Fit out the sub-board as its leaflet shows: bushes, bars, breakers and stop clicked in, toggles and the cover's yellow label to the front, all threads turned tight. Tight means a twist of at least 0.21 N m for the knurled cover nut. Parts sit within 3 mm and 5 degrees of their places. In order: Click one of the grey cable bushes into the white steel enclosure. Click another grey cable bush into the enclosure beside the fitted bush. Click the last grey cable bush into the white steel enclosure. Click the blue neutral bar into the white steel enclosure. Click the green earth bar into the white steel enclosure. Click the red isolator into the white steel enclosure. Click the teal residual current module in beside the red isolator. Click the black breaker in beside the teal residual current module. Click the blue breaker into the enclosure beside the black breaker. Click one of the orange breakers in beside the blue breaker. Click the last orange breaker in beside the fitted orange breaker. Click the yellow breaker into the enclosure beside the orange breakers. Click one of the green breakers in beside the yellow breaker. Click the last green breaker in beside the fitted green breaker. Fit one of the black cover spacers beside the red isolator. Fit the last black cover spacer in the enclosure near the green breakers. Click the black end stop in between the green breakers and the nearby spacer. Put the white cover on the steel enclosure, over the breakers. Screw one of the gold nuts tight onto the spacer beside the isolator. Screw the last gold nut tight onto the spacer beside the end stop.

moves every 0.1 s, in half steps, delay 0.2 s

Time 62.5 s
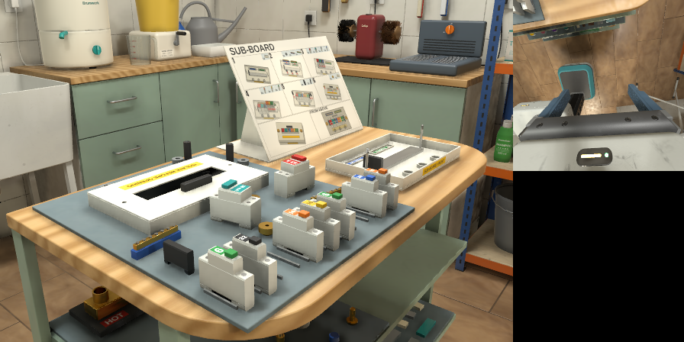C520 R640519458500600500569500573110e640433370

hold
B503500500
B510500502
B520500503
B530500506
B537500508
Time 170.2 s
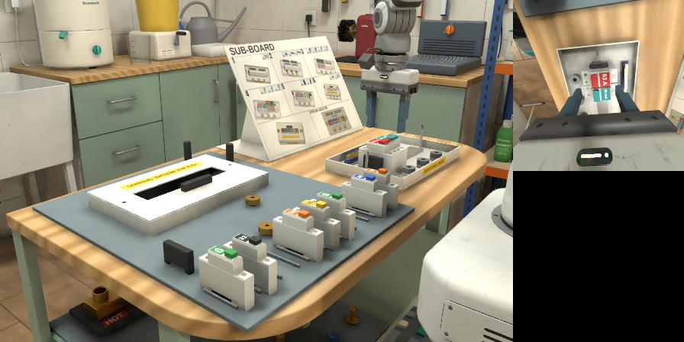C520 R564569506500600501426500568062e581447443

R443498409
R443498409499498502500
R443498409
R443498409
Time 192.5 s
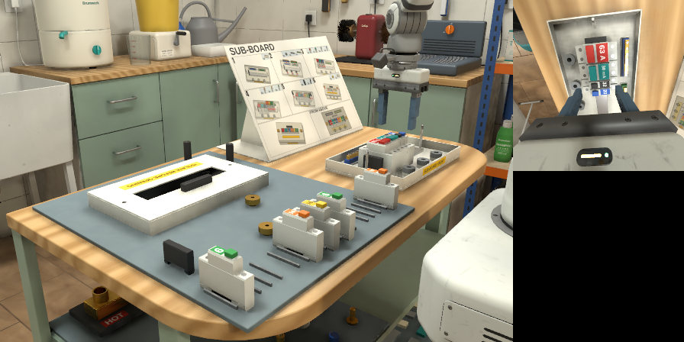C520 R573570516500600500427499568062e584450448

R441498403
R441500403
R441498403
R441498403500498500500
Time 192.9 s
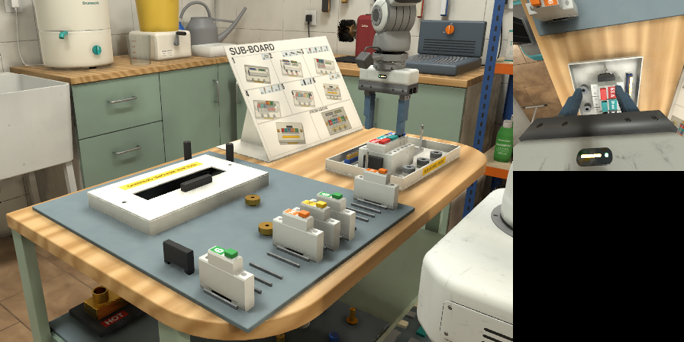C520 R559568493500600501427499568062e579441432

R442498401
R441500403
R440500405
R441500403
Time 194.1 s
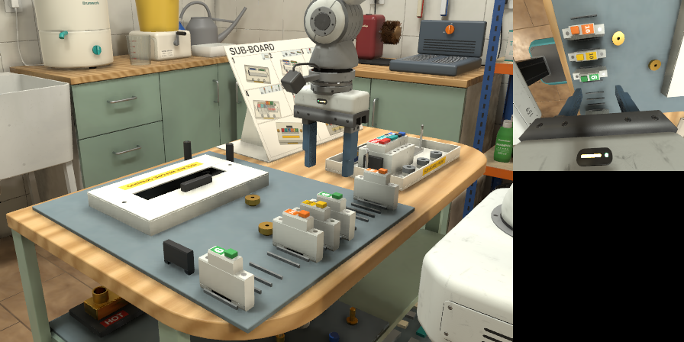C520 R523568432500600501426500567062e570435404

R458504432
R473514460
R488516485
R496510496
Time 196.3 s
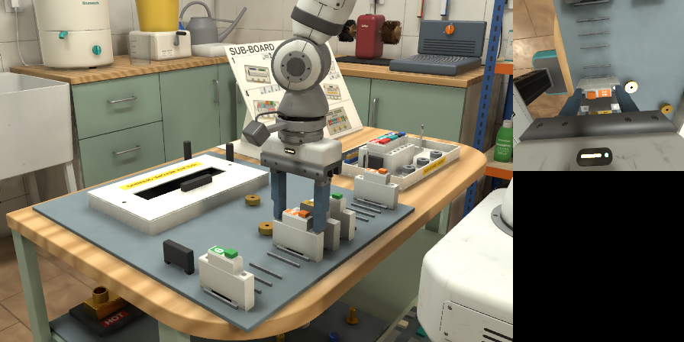C520 R512581413500600500424500565062e553440401

R500500500500500500460
R500500500500500500490
R500496500500500500490
R500486500500500500490
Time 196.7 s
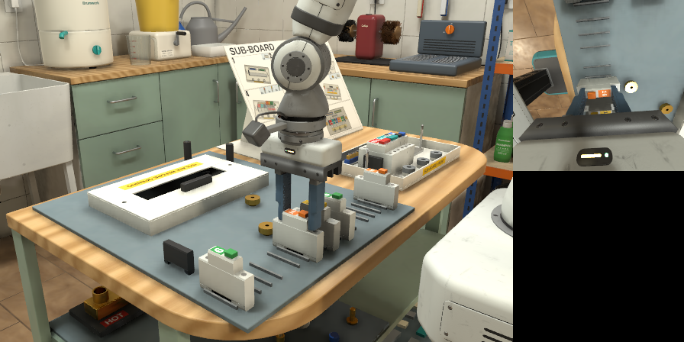C520 R512581413500600500424500565044e553440401

R500472500
R500448500
R501426503
R506414510
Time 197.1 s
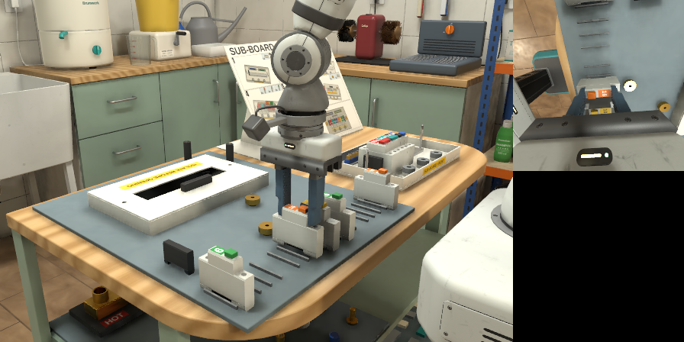C520 R512578413500600500424500565044e555439400

R513416522
R529438548
R544464573
R554484588
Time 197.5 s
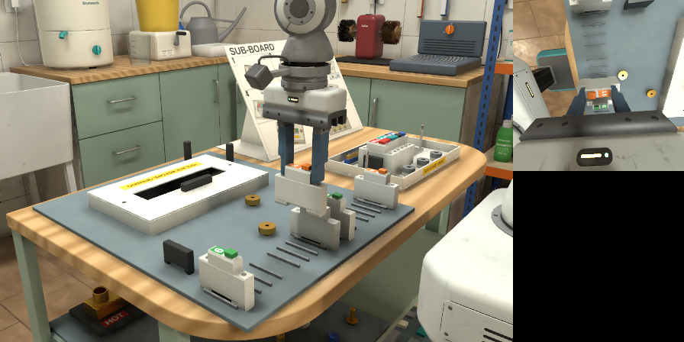C520 R513561415500600500424500565044e572433396

R558496594
R560500595
R558502594503502499500
R558502594
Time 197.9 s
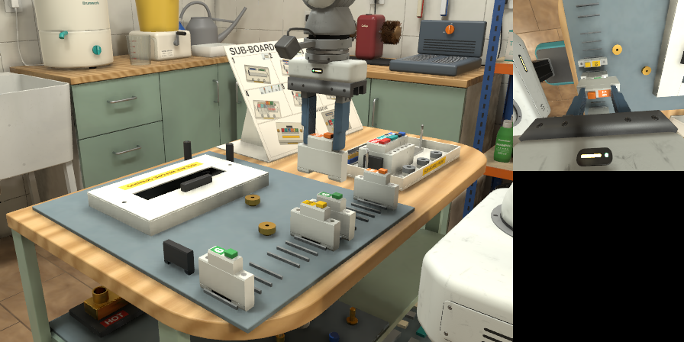C520 R525556435500600499424500565044e580432399

R559502597
R559500597
R558500594
R558502594
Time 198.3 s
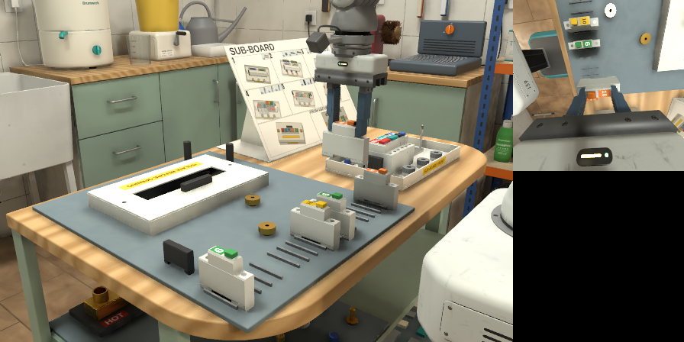C520 R536556452499600500425500566044e580433404

R559502597
R559502597
R558502594500502500500
R558502594
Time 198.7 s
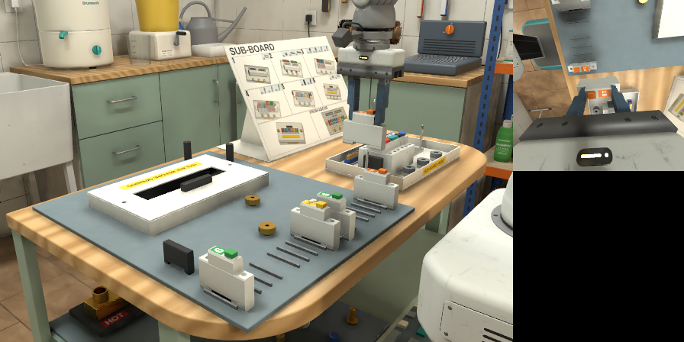C520 R549556475499600500425500566044e581435416

R560502595
R559502597
R557502596
R557502596
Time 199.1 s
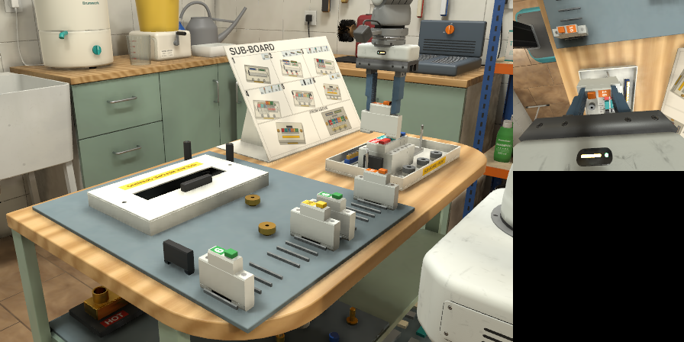C520 R562556496499600500426500567044e583440429

R556502593
R553504585
R547506575
R531512549
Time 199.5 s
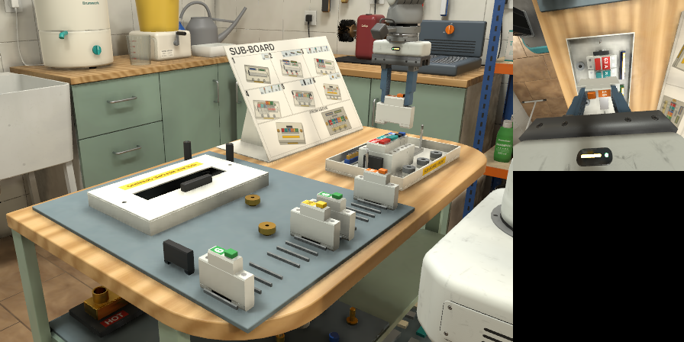C520 R574556516499600500426500567044e586446442

R513518522
R502514505
hold
R500500500500502500500
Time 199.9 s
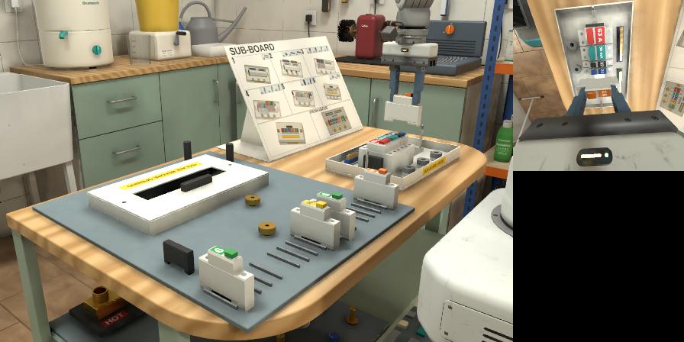C520 R579559525500600500426500567044e588450448

hold
hold
hold
hold
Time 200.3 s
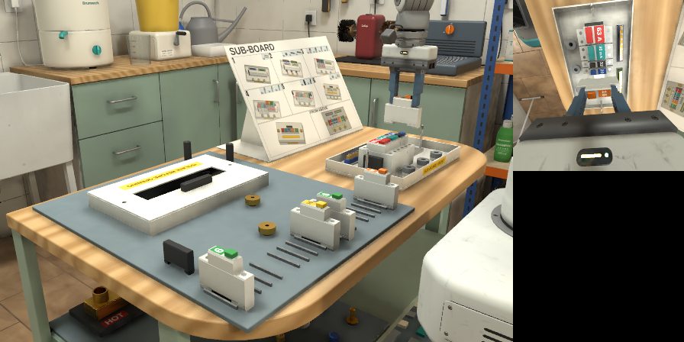C520 R579559525500600500426500567044e588450448

R502508501
R502518501
R502534501
R502546501
R500554500
R500554500
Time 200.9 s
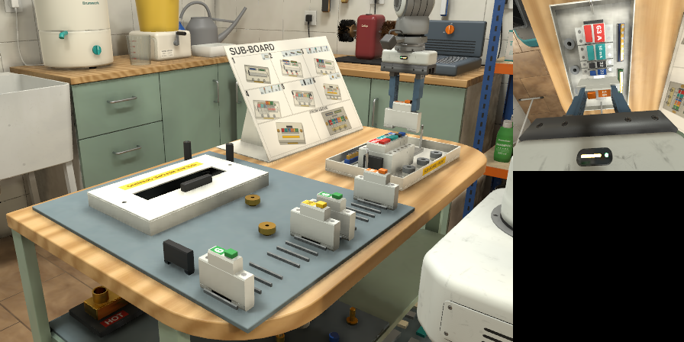C520 R579565525500600500426500567044e587453452

R500548500
R500540500
R500530500
R501522498
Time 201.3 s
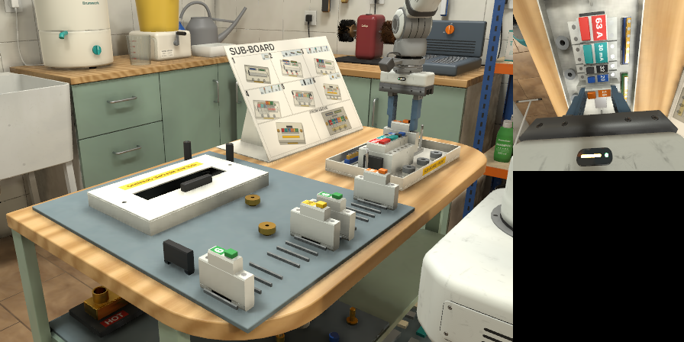C520 R579575525500600500426500567044e587456456

R500518500
R500522500
R500524500
R498524499
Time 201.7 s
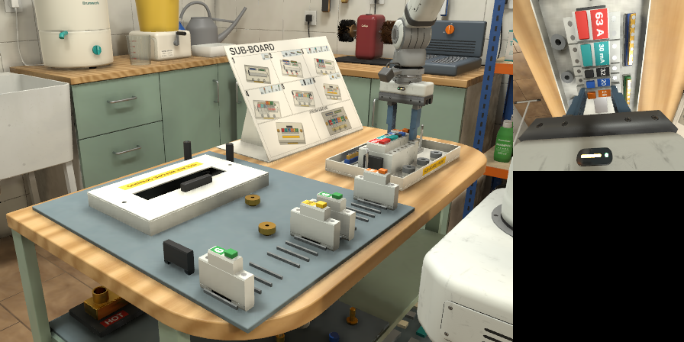C520 R579580525500600500426499567044e587459458

hold
hold
R500518500
R500510500
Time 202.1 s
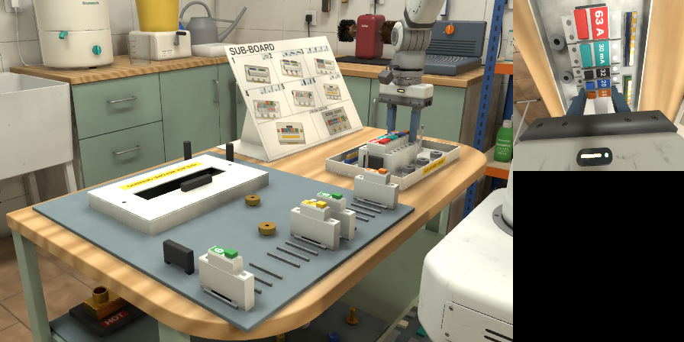C520 R579580525500600500426500567044e587459459

R500502500
R498496499
R498494499
hold
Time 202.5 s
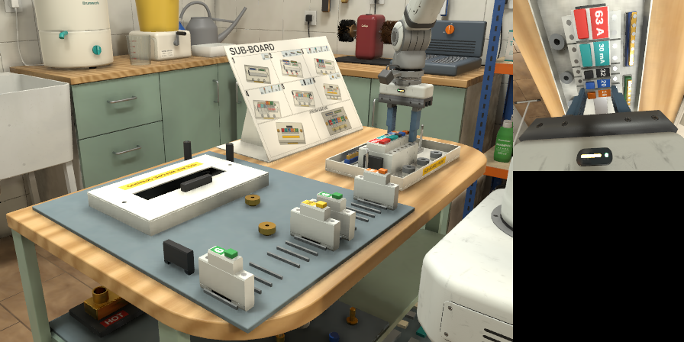C520 R579580525500600500426500567044e587459458

hold
R500496500499500502518
hold
hold
hold
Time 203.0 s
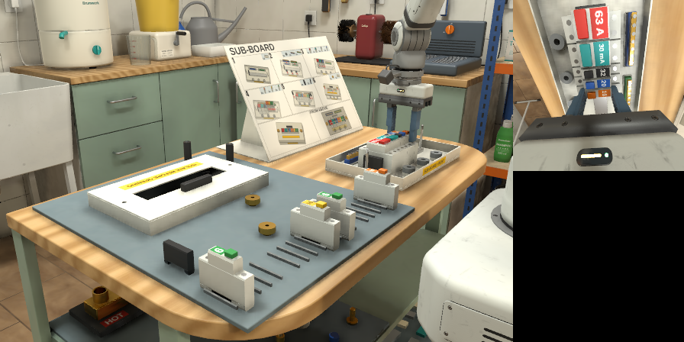C520 R579580525500600500426500567054e587458458

hold
hold
R501492498
R499482497
R496464489
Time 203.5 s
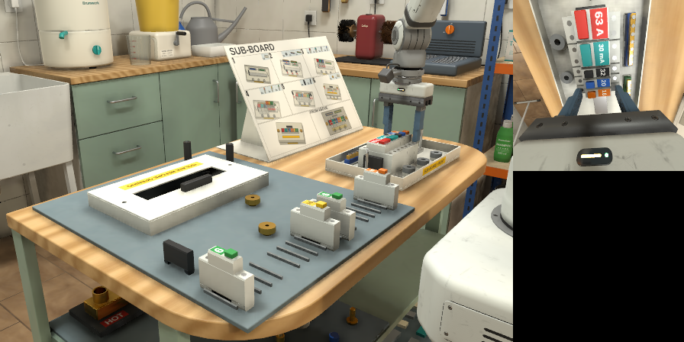C520 R579579525499600500426500567062e587458458

R488448474
R478450451
R468468426
R461486409500498500500
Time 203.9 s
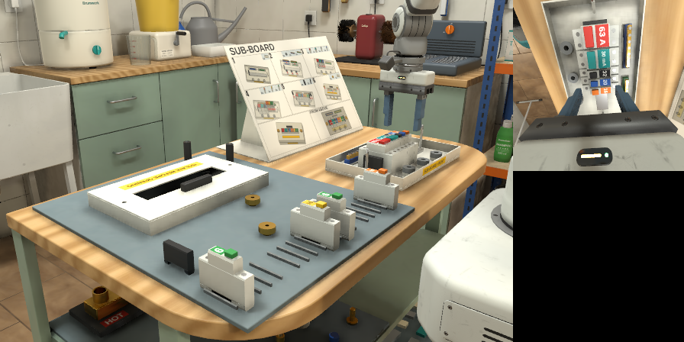C520 R577570519499600500426499567062e586451450

R457496402
R457498402
R457498402498498499500
R457498402
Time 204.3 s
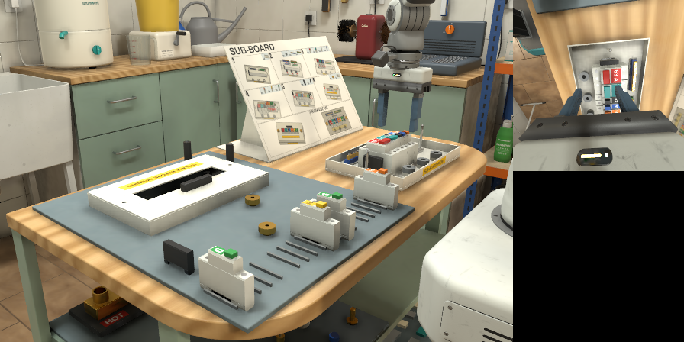C520 R569569502499600500426499567062e584445440

R457500402
R459500403
R459498403500498500500
R460498406
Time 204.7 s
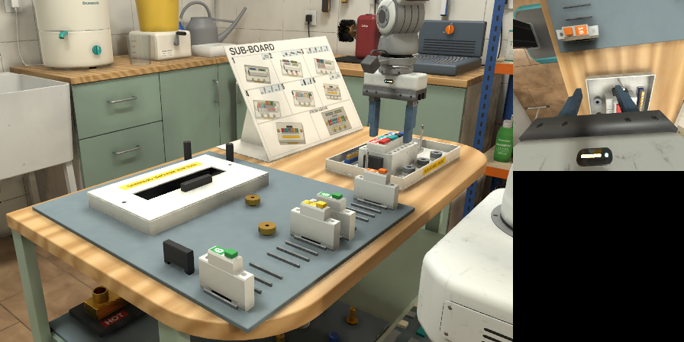C520 R561568481500600500425500566062e581439427

R463498414
R472504435
R485514463
R494516486
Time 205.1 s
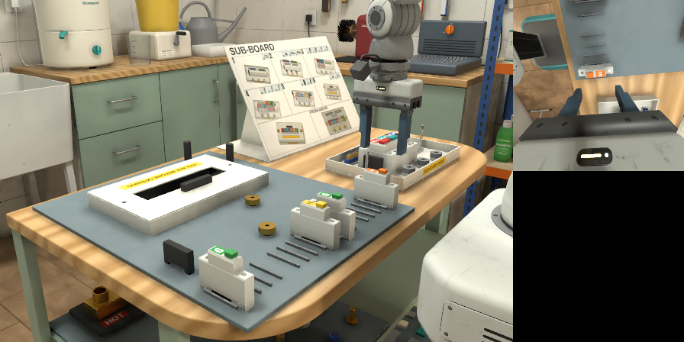C520 R552569460500600501425500566062e579435413

hold
hold
R500500500
hold
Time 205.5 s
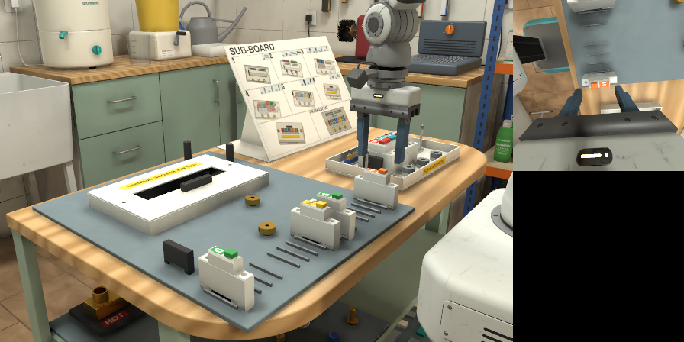C520 R551571458500600500425500566062e578435414

hold
hold
R499510502
R498524504500498500500
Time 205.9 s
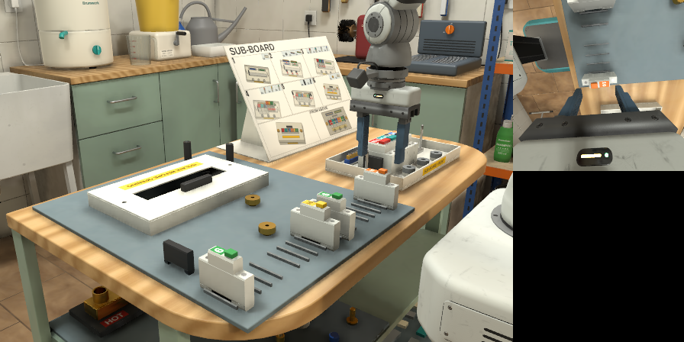C520 R551571458500600500425500566062e578435414

R497536505
R499540502
R500534500
R500524500
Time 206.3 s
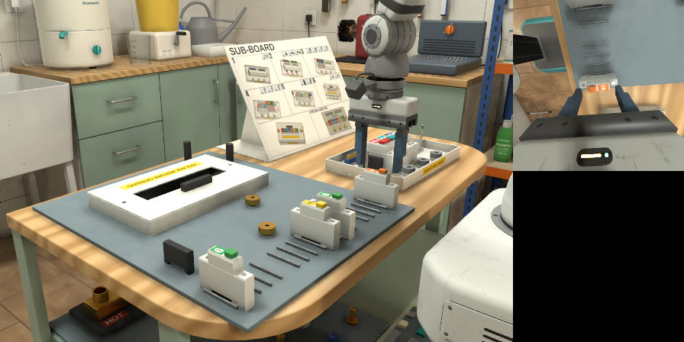C520 R551578459500600500424500565062e574438421

R500512500
hold
hold
R500500500500500500460
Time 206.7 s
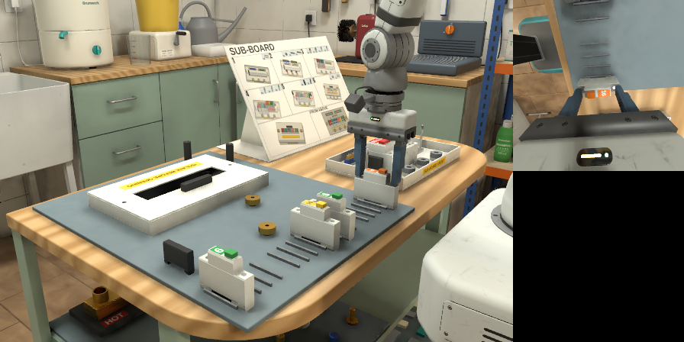C520 R551581459500600500424500565062e572439424

R500500500500500500460
R500500500500500500460
R500498500500500500460
R500500500500500500460
R500500500500500500490
